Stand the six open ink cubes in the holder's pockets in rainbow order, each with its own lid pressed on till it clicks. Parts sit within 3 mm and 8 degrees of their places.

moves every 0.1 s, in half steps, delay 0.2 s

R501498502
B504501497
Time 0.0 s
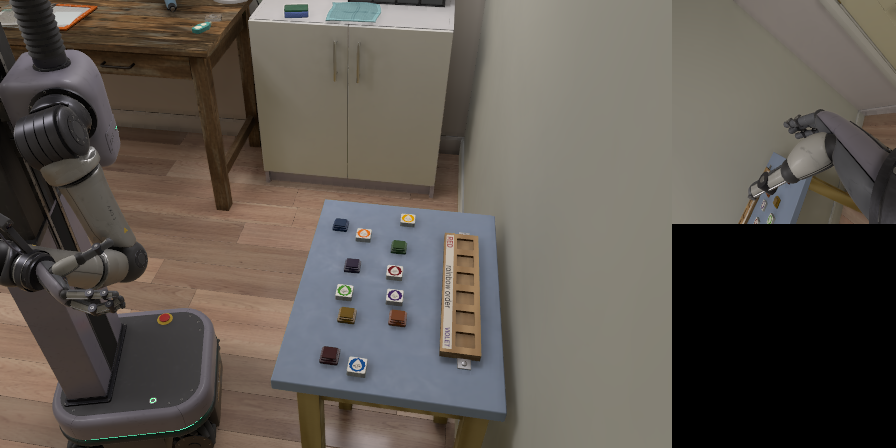C541 R415654403595482527531523408081t513490603i518589604m503590605r489590602e391707464

B513505490
B527509479
B540514469
B551517461
B558519456
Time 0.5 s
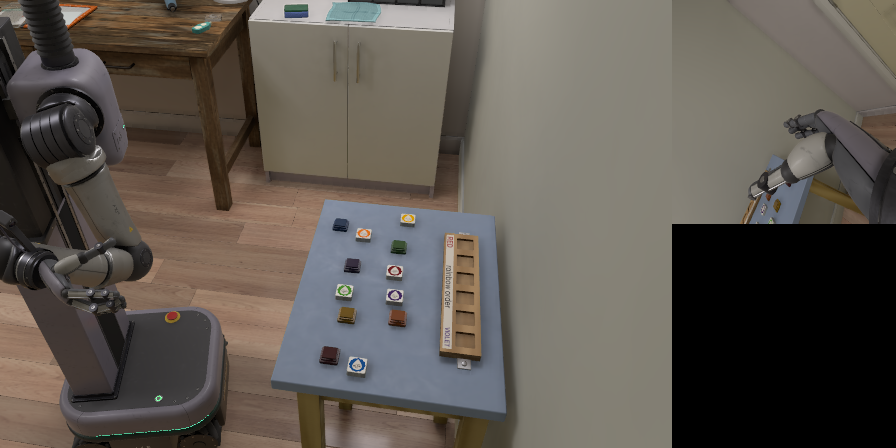C541 R418654404596482522526523406081t513490603i518589604m503590605r489590602e398707466

B562519452
B562519452
B558518455
B551516460
B542513468
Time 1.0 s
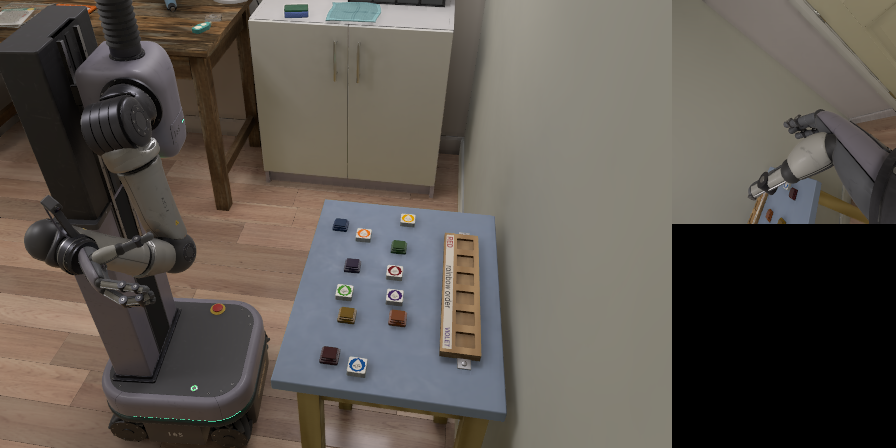C541 R431654406598483507510523403081t513490603i518589604m503590605r489590602e420707471

B530510477
B515506488
hold
R491498503
hold
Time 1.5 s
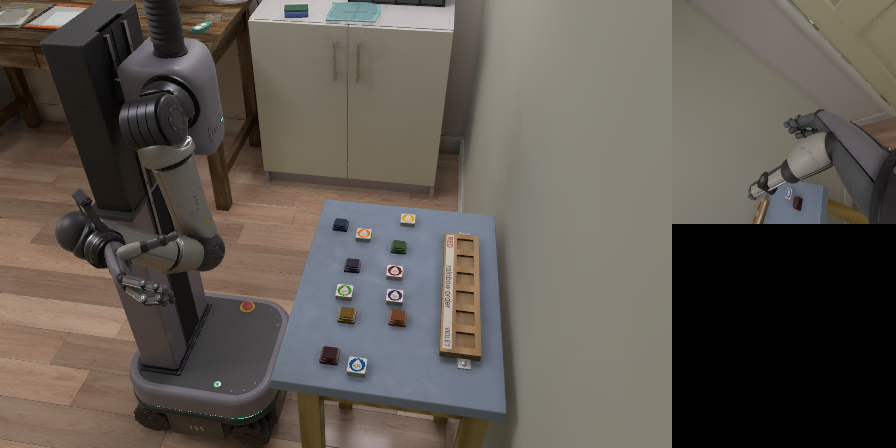C541 R436654406598483499503523403081t513490603i518589604m503590605r489590602e429707472

hold
hold
hold
hold
hold
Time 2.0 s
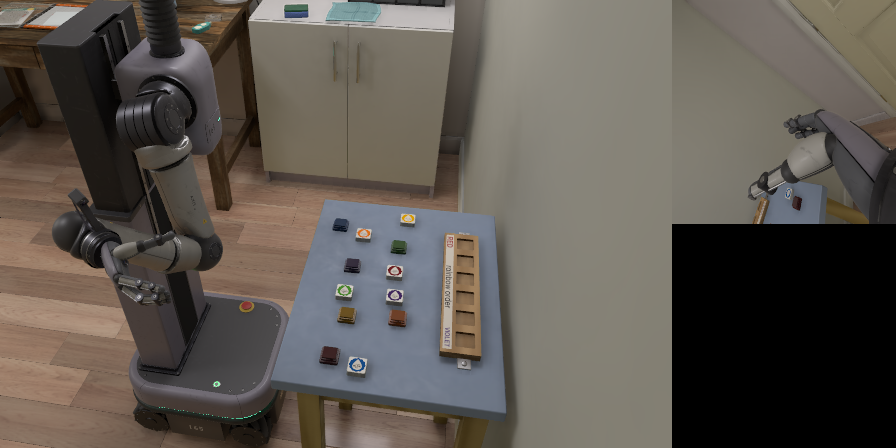C541 R435654406598482499504523403081t513490603i518589604m503590605r489590602e429707472

R501498501501500499500
R504496501504500493500
R507492504509498486500e524494499
R510490504514496477500e537490497
R514486506520494469500e550484496
R516482504527492459500e562478498
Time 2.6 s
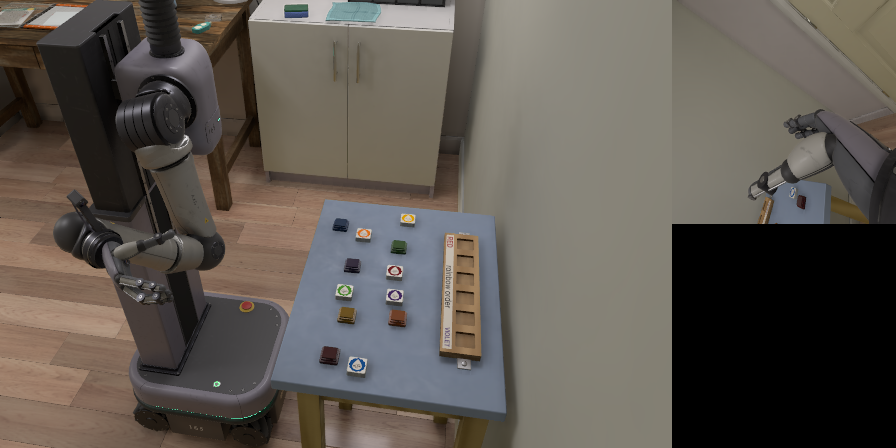C541 R436653407597474500507528404081t513490603i518589604m503590605r489590602e432706472

R520478506531490452500e574470498
R521472507537486447500e583462496
R524468507541482439500e589452496
R524464507544478434500e595440496
R523460506549474427500e599428498
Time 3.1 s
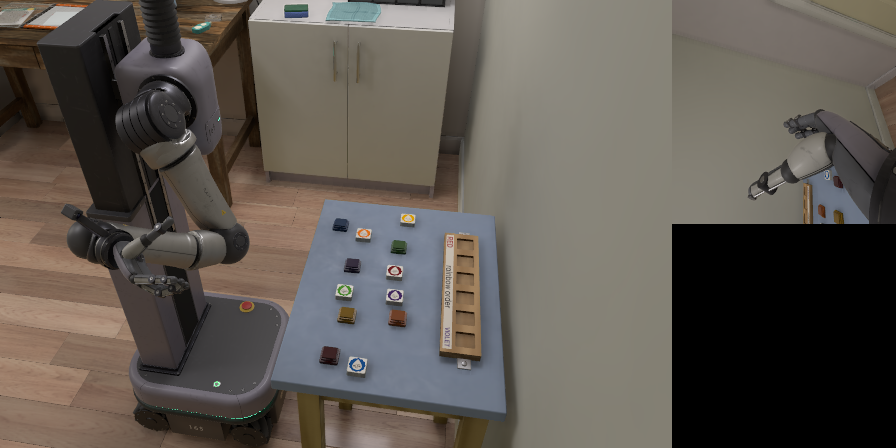C541 R439647407583444497526543414081t513490603i518589604m503590605r489590602e447700471

R523456506550468423500e602414498
R521452504551462418500e599402498
R518450504551456415500e595390499
R516448504553452411500e586376502
R508446500552448407500e576368503
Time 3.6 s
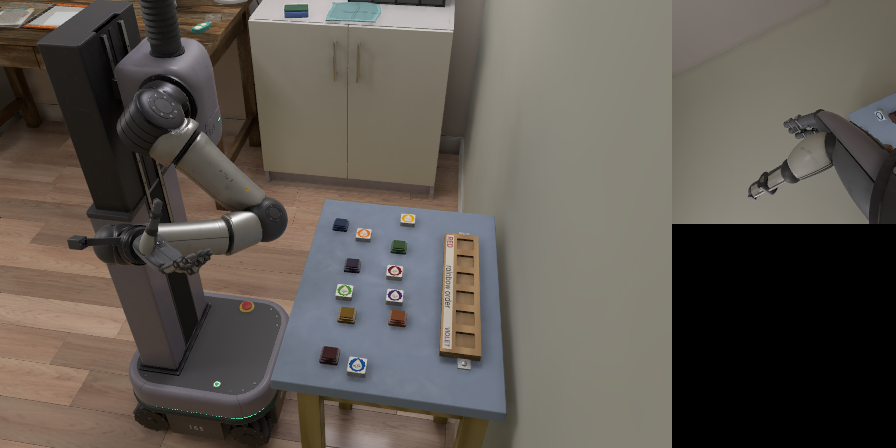C541 R442637408542411485570543442081t513490603i518589604m503590605r489590602e468682471

R503450494550444403500e562360503
R497456489549440401500e549354502
R494462483546436398500e535350502
R494466483543432398500
R497470483536432400500e508356506
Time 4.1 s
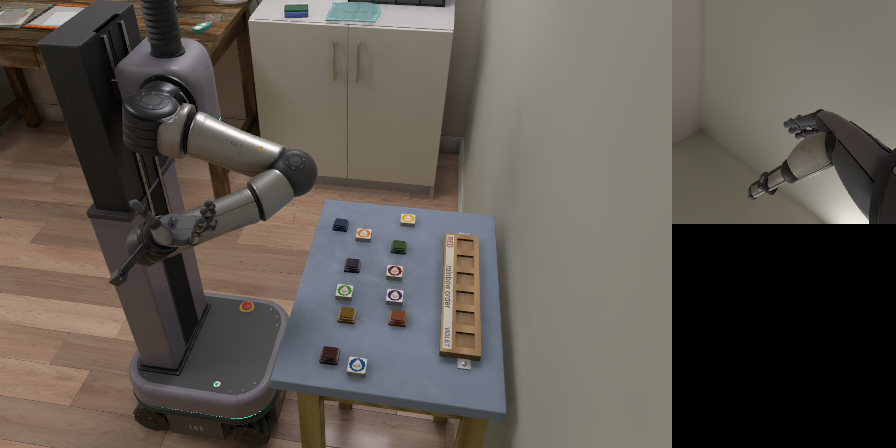C541 R441627404483414452599486491081t513490603i518589604m503590605r489590602e482652472

R500478483532436404500e497362508
R502494479530446408500e483364500
R506512472530456414500e475376497
R513526470532464421500e468388496
R523532472532470429500e463402494
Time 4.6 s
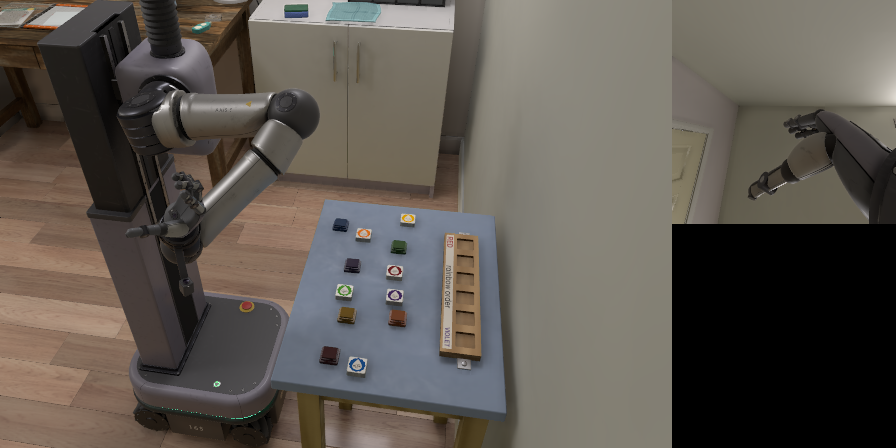C541 R440626399462445426569430516081t513490603i518589604m503590605r489590602e481623473

R531532478530474437500e462414498
R535526485526476444500e462424498
R535520490522480451500e465436498
R534514495517482461500e469448500
R528508497514486469500e475462500
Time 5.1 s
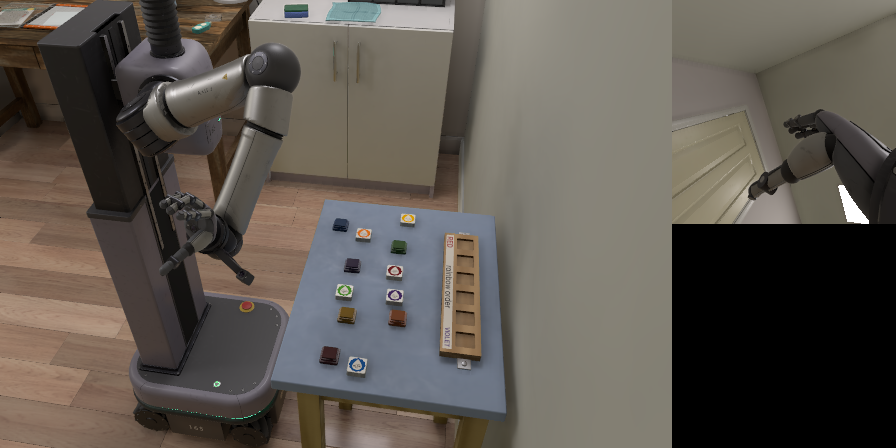C541 R447634393461484409524403507081t513490603i518589604m503590605r489590602e473605472

R521504499509488477500e483474500
Re489484500
hold
hold
R500498503500500500500
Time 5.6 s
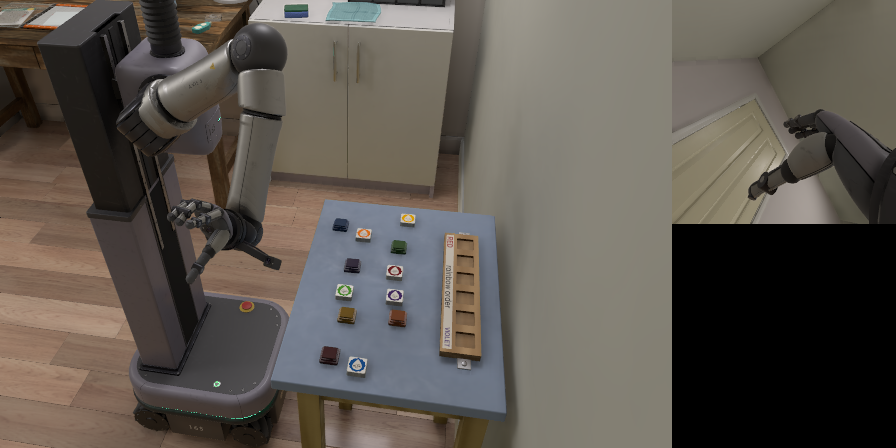C541 R451635393465493406511401503081t513490603i518589604m503590605r489590602e469600472

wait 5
R499496504
hold
hold
hold
hold
Rm500497500
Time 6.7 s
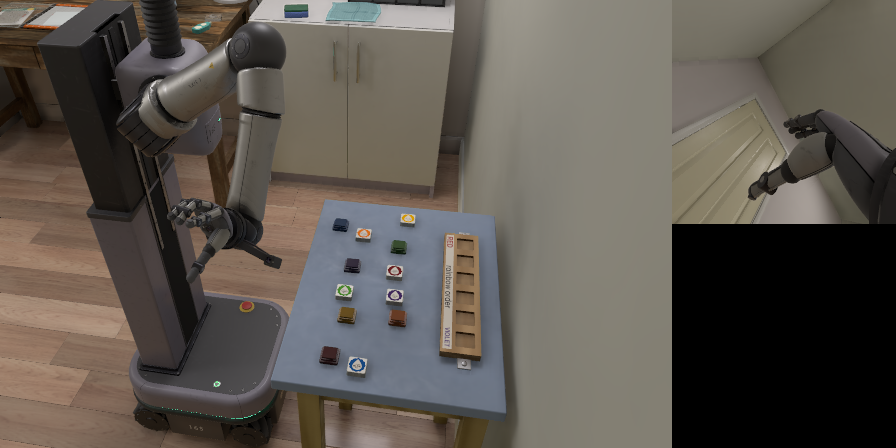C541 R451635393465493406511401503081t513490603i518589604m503589605r489590602e469599472

Ri498500500m500480498r500487501
Ri496500500m501457483r500463494
Ri495500500m502453463r502447471
Rm501470463r502458456
Rm501488476r502482463
Rr501496482
Rm500499495r500499494
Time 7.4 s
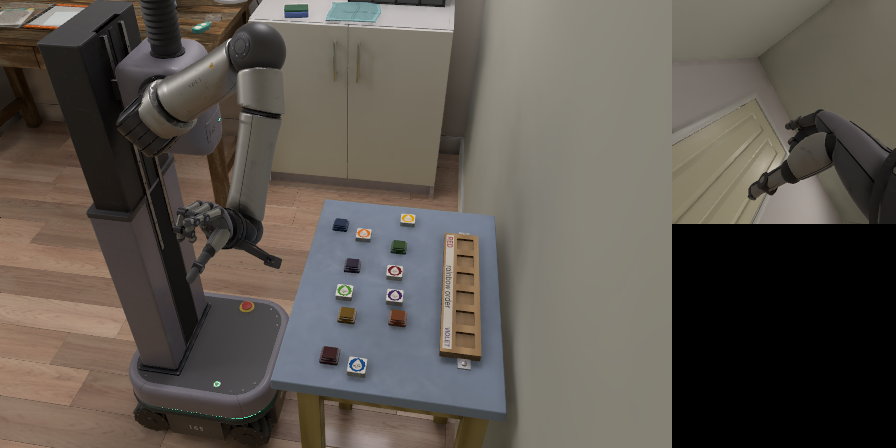C541 R451635393465493406511401503060t513490603i513587604m505538567r491534563e469599472

R500500503t500502501i500497501r500500496
R506504509503498497500t500510501i500489501
R513508516506496494500t500511501i500488501e506500520
R524516524514492489500t500511501i500489500e500488531
R534524534524488482500i500491499e490476538
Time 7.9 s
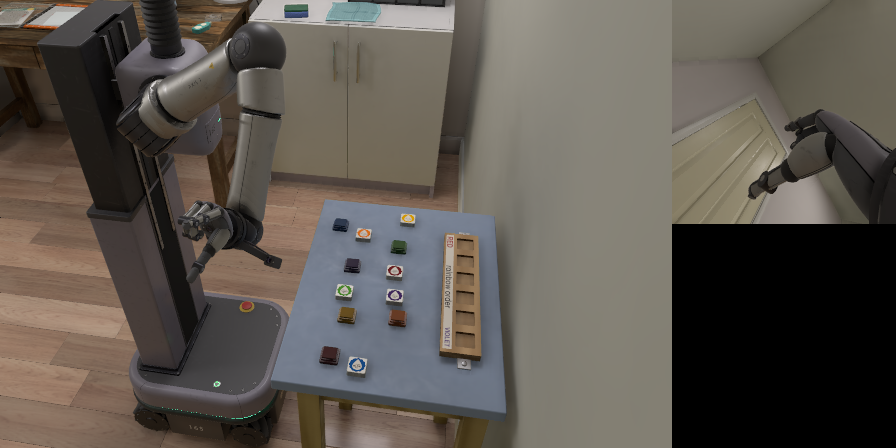C541 R451636394466495406510400502049t513496604i513577606m505537562r491534556e469599473

R546536544530484476500t500504499i500497500
R555544553533482473500t500504498i500496500
R565550560533482473500t500507499
R567554563533482473500t500503500i501492499r500500499
R570556566533482473500i500499500
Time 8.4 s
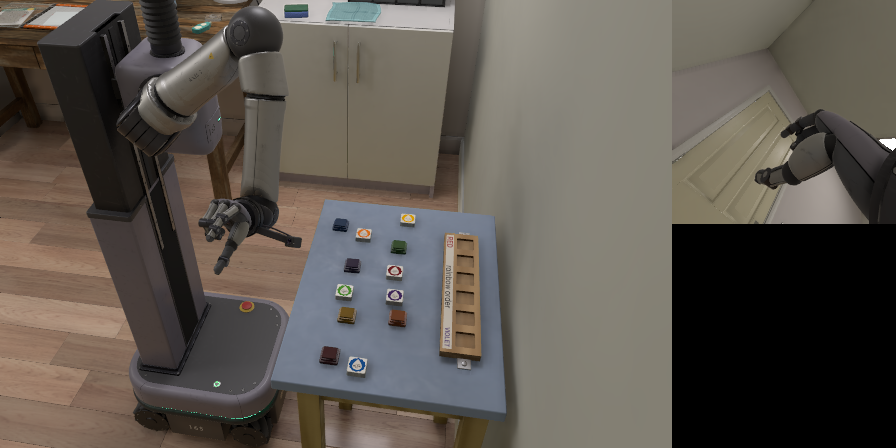C541 R460643401476516404496401485035t513505605i513570606m505537562r491534556e466594481

R570558566534482472500t500505500i500495500
R570558566534482472500t501518498i501485498m500500498r500500498
R569558564534482472500t500501500i500501500m501500500r500500501
R569558564533482473500t500498500i500506500m500500501r500500501
R570558563534482475500i499510501m500500501
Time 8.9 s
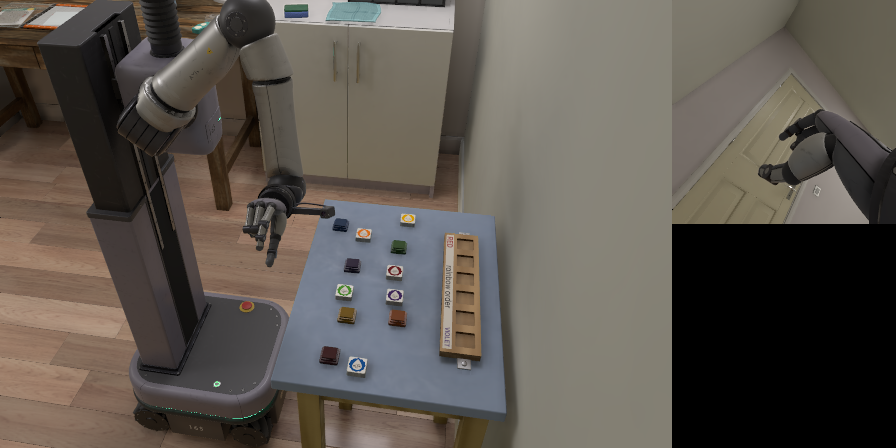C541 R476657415494542409481410460018t513517604i513558605m505537561r491534554e464591484

R570560563533482473500
R570560563534480472500
R569560561534480472500
R570560563534480472500
R569560561534482475500
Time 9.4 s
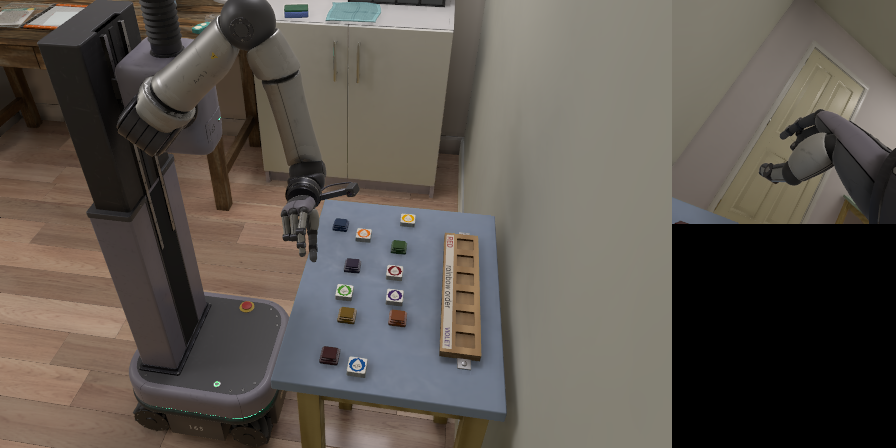C541 R493671429518563424471430435028t513511605i513567606m505537562r491534555e465592483

R570560563533482473500
R569560561533482473500
R569562561534482472500
R569562561534480472500
R570562560534480472500
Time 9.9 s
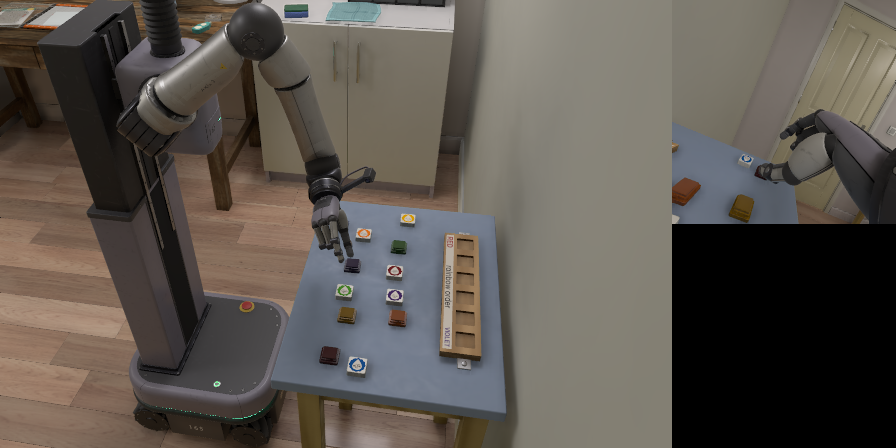C541 R508685443540573445470454417028t513511605i513567606m505537562r491534556e469597481

R569560558533480473500
R565558557533482473500
R558552553536482473500
R549546544536482473500
R538536533530484476500
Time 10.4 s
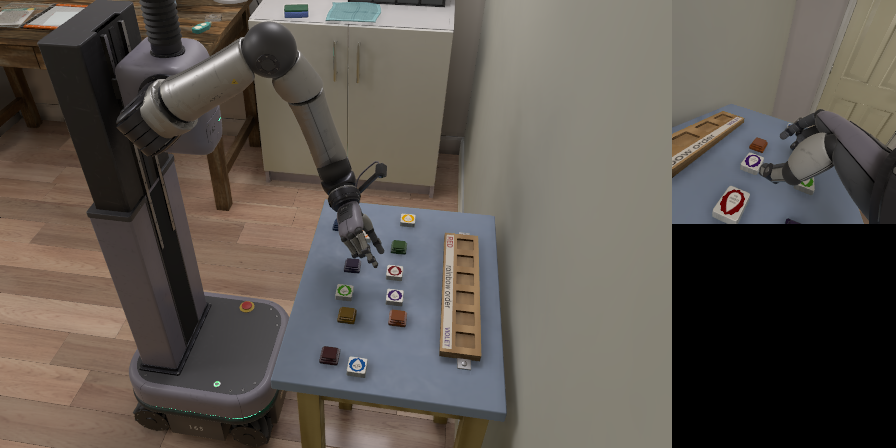C541 R524698456561573470475481405028t513511605i513567606m505537562r491534556e474604480

R525526523523486480500
R514514514514492489500
hold
R501500504
hold
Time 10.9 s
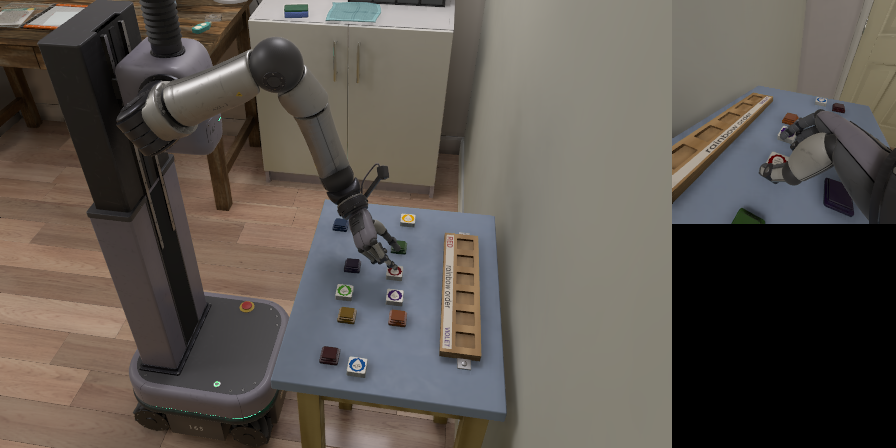C541 R530703461571569487482500402028t513511605i513567606m505537562r491534556e476608476

hold
R497506497
R497512494499498499500
R494524491
R496530493
R496534496
